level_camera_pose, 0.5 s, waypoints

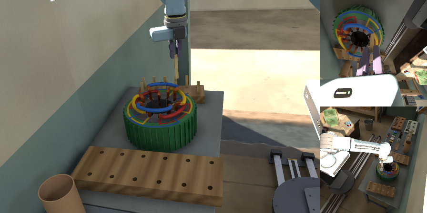R 29 312 780, 0 100 0, 97 0 24, 10. Base. Camera 561, -4 55 84, 100 8 0
R507578445500600500597500524010 B500500500

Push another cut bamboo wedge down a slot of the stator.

R497583420499600500586501551000
